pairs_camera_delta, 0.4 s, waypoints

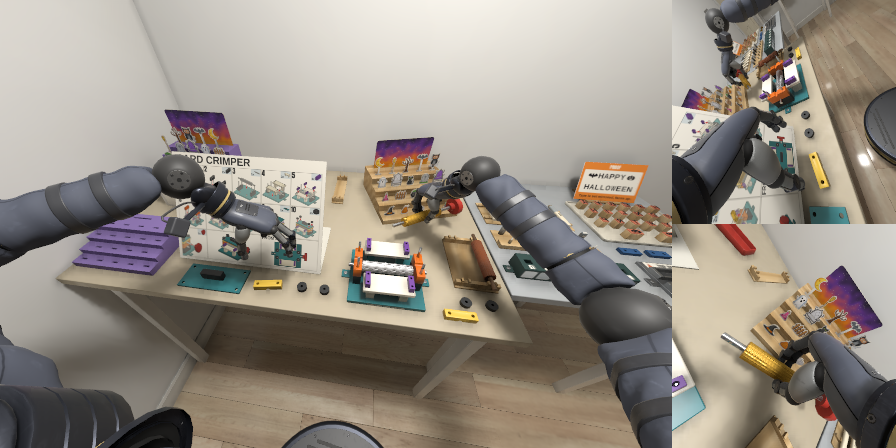R 264 -25 677, 7 72 69, -37 -62 69, 21, tips 15 29 124, 24 65 125, 7 65 125, -10 43 56, -22 41 51. L -156 64 508, 1 74 67, -99 10 -11, 85, tips 15 3 124, 24 -96 126, 7 -96 125, -10 -40 66, -21 -39 60. Base. Camera 521, 0 -74 -67

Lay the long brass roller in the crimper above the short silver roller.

R: position x=-34 y=-11 z=-69 rotation rx=-0.3 ry=+4.4 rz=+6.8 grip=-15 thumb thumb_x=+3 thumb_y=+29 thumb_z=-12 index index_x=-2 index_y=-14 index_z=-5 middle middle_x=-2 middle_y=-15 middle_z=-6 ring ring_x=+0 ring_y=-1 ring_z=+0 little little_x=+1 little_y=-1 little_z=+1 | L: position x=-21 y=+46 z=+36 rotation rx=-0.5 ry=+4.6 rz=+4.7 grip=-1 thumb thumb_x=+0 thumb_y=+0 thumb_z=+0 index index_x=+0 index_y=+0 index_z=+0 middle middle_x=+0 middle_y=+0 middle_z=+0 ring ring_x=+0 ring_y=+0 ring_z=+0 little little_x=+0 little_y=+0 little_z=+0 | base forward=+0 left=+0 turn_left=+0.0
